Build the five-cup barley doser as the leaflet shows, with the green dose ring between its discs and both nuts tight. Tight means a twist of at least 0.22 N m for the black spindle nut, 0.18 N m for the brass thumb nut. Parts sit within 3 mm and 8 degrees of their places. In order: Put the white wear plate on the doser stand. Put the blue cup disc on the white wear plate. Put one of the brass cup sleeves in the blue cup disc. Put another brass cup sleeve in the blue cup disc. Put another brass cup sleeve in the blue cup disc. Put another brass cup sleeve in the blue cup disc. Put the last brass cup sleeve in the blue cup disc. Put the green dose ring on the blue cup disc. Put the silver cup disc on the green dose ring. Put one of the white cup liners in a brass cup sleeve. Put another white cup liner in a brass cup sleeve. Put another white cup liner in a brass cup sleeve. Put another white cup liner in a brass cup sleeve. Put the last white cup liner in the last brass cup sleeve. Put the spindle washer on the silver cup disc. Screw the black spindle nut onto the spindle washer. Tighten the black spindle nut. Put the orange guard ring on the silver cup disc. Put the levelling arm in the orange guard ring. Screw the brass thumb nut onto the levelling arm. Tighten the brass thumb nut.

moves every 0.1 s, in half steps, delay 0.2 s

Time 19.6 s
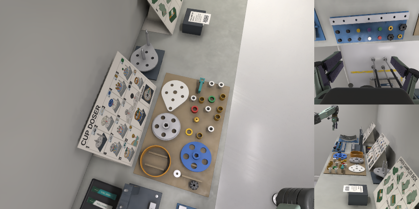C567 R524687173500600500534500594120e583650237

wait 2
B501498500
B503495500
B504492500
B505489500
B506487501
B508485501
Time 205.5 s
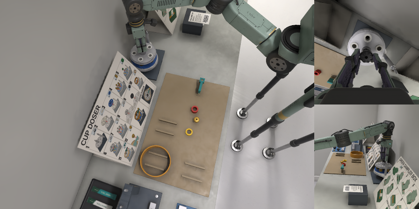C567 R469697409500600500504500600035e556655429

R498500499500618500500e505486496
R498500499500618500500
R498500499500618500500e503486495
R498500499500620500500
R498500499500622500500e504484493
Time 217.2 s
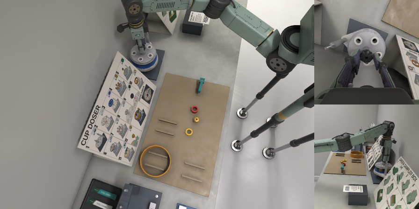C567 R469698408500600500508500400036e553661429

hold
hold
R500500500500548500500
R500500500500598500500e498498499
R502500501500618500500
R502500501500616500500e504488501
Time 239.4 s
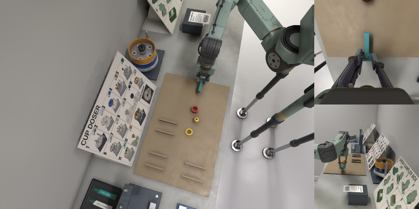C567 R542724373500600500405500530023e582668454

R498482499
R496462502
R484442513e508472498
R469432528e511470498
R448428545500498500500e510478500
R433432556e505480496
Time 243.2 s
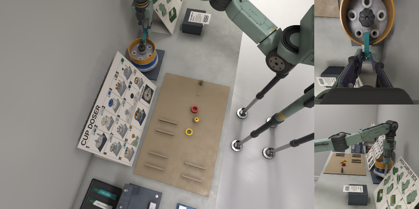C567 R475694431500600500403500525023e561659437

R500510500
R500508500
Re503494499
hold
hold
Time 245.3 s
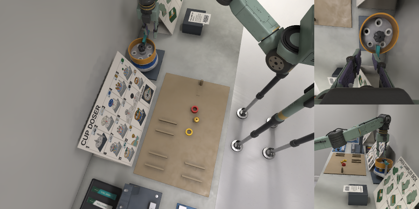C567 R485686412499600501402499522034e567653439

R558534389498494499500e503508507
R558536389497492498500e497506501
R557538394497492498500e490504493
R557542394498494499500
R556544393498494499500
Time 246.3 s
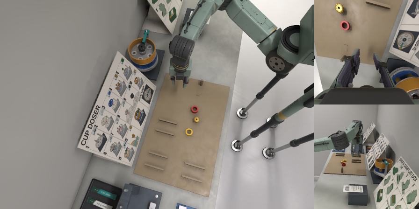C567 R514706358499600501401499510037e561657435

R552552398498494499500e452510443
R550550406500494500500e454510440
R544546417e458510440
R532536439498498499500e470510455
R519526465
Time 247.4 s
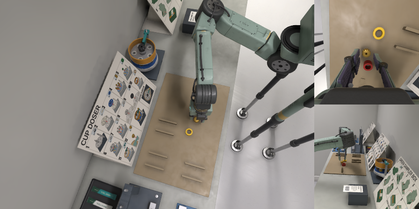C567 R532724324500600500400500505037e544660414

hold
R500516500
R500530500
R500534500
R500528500
R500518500
hold
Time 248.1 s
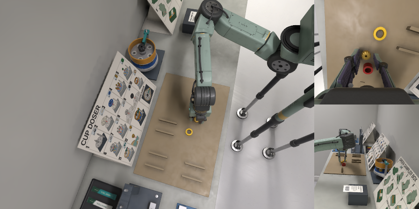C567 R532729324500600500400500505037e543663414

hold
R502500501500500500480
hold
R500500500
hold
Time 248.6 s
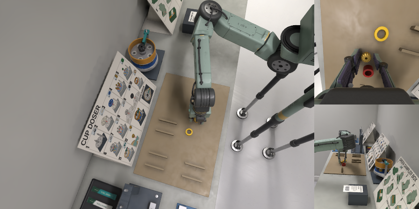C567 R532731325500600500400500505033e543664414

hold
hold
hold
hold
R499482502e505486503
R494462508500498500500e510478510
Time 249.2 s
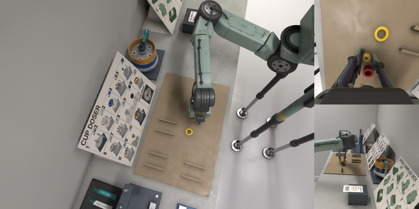C567 R532731324500600500400500505025e543664414

R483446532500492500500e521478529
R471438557500486500500
R457436577500476500500
R452440588500468500500
R449446596500460500500e543504558
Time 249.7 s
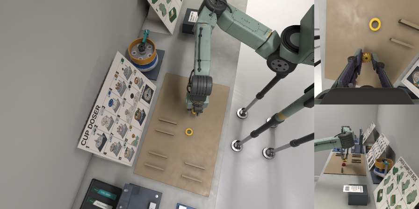C567 R526717335500600500400500494025e550660423

R448450598502456501500e541500550
R447454599503456499500e537504545
R448456598503456499500e530508535
R446458601502454501500e537484530
R447462599502454501500e536476525
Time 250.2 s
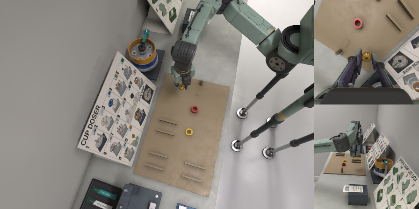C567 R512703362500600499410500456025e560661436

R447462599502454501500e526486518
R445464598502454501500e523484513
R444466600502452501500e520476506
R446468601502452501500e511486502
R445470603502454501500e501496498
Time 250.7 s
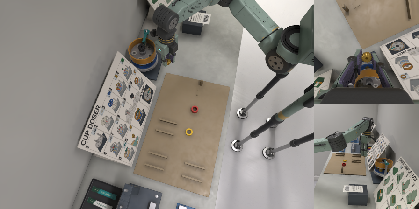C567 R497693389500600500438500421025e567656441

R444472604501454503500
R445476603502454501500
R444480600502456501500
R446488594503462502500e475494476
R455496581503472502500e478494475
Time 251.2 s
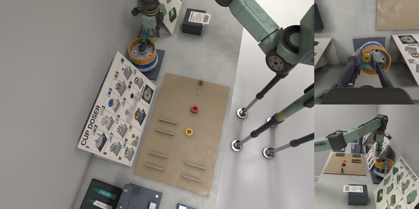C567 R484686415500600499473499404025e566656440

R469506556503484502500e482500483
R480516533
R490514510502498501500
R496504502
hold
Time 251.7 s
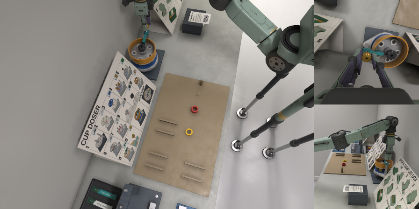C567 R475687431500600500490500400025e560657435

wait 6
R500500500
R500502500
R500506500
R500508500
R500510500
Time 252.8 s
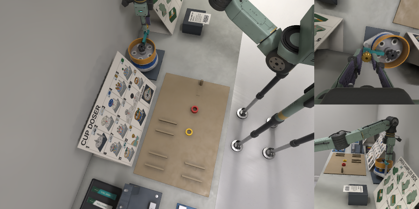C567 R475688431500600500490500400025e560657435

R500510500
R500510500
R500510500
R500508500
hold
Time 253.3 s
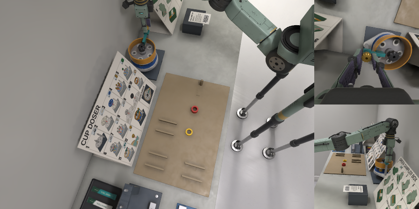C567 R475691431500600500490500400025e561659436

hold
R500502500500550500500
R500502500500598500500e504494501
R500502500500616500500
R500502500500618500500e503494499
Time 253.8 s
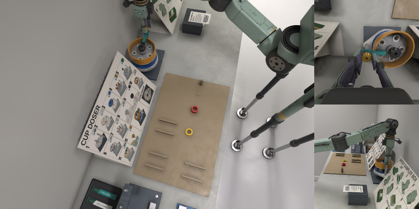C567 R475691431500600500466500406025e561659436

R500502500500620500500
R500502500500622500500e503494499
R500502500500620500500
R500502500500618500500e507492500
R500502500500620500500
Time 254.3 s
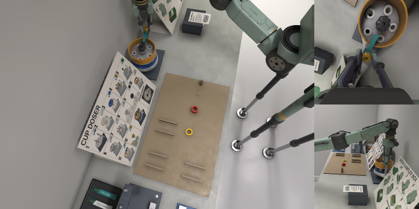C567 R475691431500600500401500489025e561657436

R500502500500622500500
R500502500500622500500e503492499
R500502500500622500500
R500502500500618500500e503492499
R500502500500618500500
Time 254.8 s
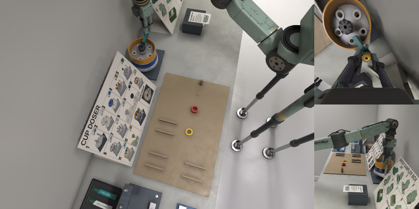C567 R475691431500600500457500590025e562655435

R500502500500622500500e504490498
R500502500500622500500
R500502500500618500500e504490498
R500502500500618500500
R499502502500620500500e504488498
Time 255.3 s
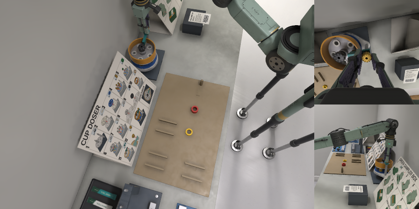C567 R475691431500600500553500585025e562653435

R499502502500620500500
R499502502500620500500e504488498
R499502502500620500500
R500502500500618500500e505486496
R499502502500620500500
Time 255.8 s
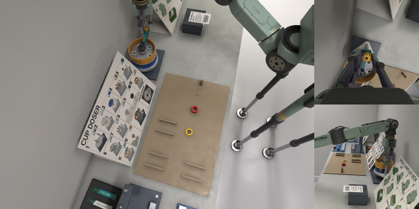C567 R475691431500600499598500479025e563650434

R499502502500618500500
R499502502500612500500e503486495
R500502500500572500500
R500502500500528500500
hold
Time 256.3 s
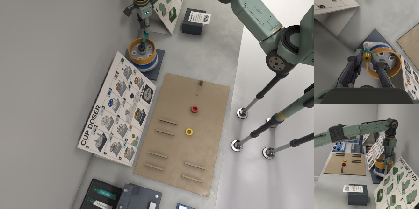C567 R475691431499600500538500408025e564646433

hold
R500504500500498500510
R500504500500498500509
hold
R500498500500500500500
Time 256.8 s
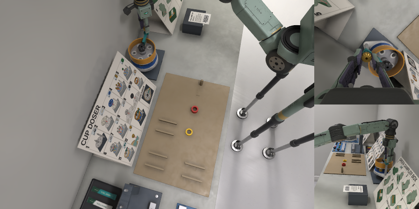C567 R475692431499600500536500407031e565646433

R500498500500492500500
R498498499500450500500
R498500499500406500500e496510502
R501502498500386500500
R503500499500380500500e497512505
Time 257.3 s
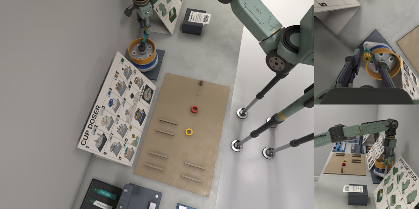C567 R475692431499600499567500426034e564648433

R502500501500380500500
R500500500500380500500e496510502
R500502500502378501500
R500500500502382501500
R499500502500380500500e496510499
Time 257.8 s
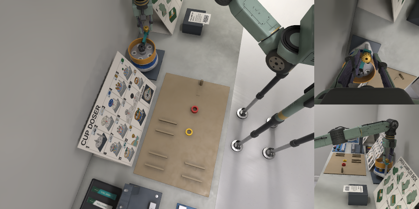C567 R475692431500600499596501527034e563651435

R499500502501380498500
R500498500502382501500e494506501
R500500500500380500500
R500502500500380500500e496510502
R500502500500380500500
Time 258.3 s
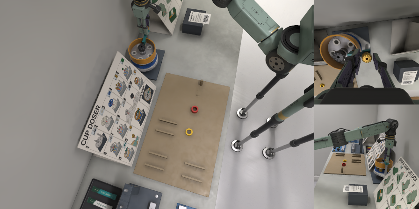C567 R475691431500600500517500598034e562654435

R500500500500380500500e500502500
R500500500500382500500
R500500500502382501500
R500500500500380500500e499508502
R500500500500378500500
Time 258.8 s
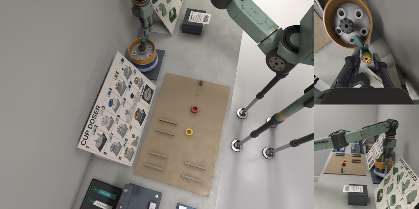C567 R475692431500600500419500559034e562656436

R498498499500378500500e498504499
R500500500500382500500
R500500500500382500500e502504501
R500502500500382500500
R500500500502380501500
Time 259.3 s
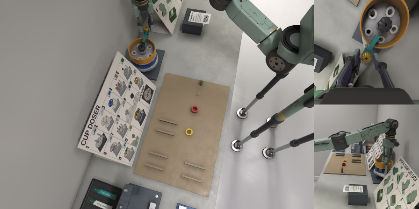C567 R475691431500600500407500463034e561658436

R500500500500380500500e502504501
R500500500500386500482
R500500500500428500500
R499500497500474500500
R500500500
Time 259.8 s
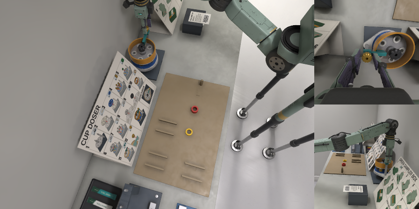C567 R475691431500600500486500401031e561659436

hold
hold
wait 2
R500500500500550500500e503494499
R500500500500600500500
R500500500500618500500e503492499
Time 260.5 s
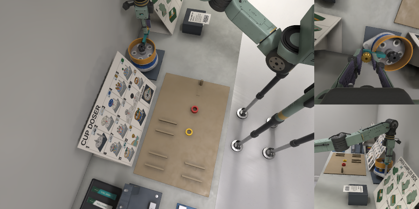C567 R475692430500600500486500401025e561659436

R502500501500620500500
R502500501500622500500
R502500501500622500500e501492498
R502500501500620500500
R500500500500618500500e499492497
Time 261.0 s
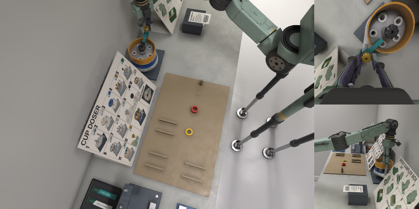C567 R475692431500600500410500456025e561658436

R500500500500620500500
R500500500500622500500e504492498
R500500500500618500500
R500500500500618500500e504492498
R500500500500620500500
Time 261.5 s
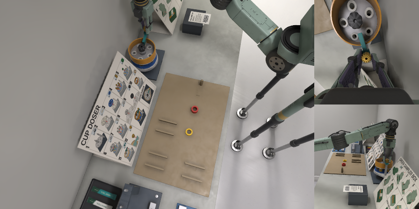C567 R475692431500600501422500563025e562656435

R500500500500620500500e506492499
R500500500499620502500
R500500500500622500500e508488498
R498500499500622500500
R498500499500618500500e504490498
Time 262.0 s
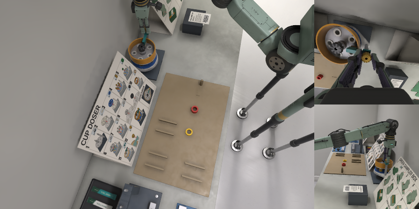C567 R475692431500600500521500598025e562654435

R498500499500622500500
R498500499500622500500e505488496
R498500499500618500500
R499500502500618500500e505486496
R499500502500622500500
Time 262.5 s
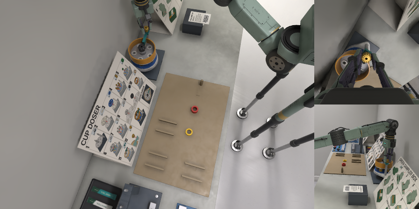C567 R475692431500600499599500513025e563651434

R499500502500622500500
R499500502500622500500e504484493
R499500502500612500500
R499500502501570498500
hold
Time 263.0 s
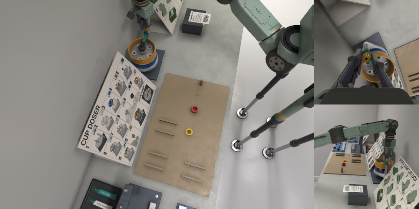C567 R475692430499600499555500417025e564647433

R499500502500504500500
hold
hold
R499500502500498500510
R499500502500498500509
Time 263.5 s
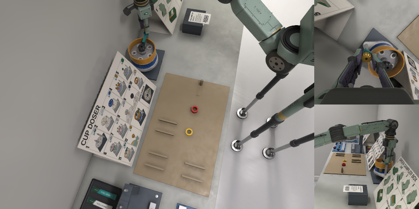C567 R475692430500600500536500407025e564647433

hold
hold
R501500498500492500500
R501500498500450500500
R502500501500406500500e501508506
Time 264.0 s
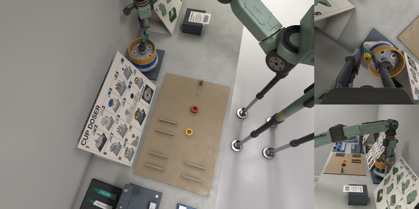C567 R475692431500600500537500407034e564647433

R501502503500386500500
R500500500500382500500e499510504
R500500500500382500500
R500500500500380500500e496512502
R500502500500380500500
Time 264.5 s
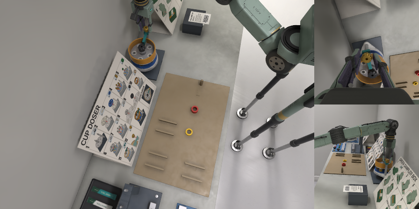C567 R475692431500600500596500472034e563650434

R500500500500380500500e499508502
R500500500500382500500
R500500500500380500500
R500500500500382500500e499508502
R500500500500380500500
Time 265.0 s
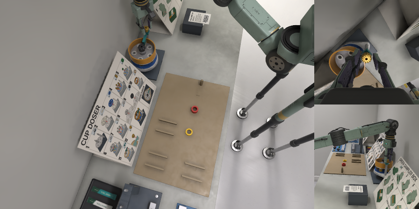C567 R475692431500600500567500574034e562654435

R500500500502382501500e499506502
R500502500500378500500
R499500502500382500500e497506501
R498500499500382500500
R500500500500380500500e499506502
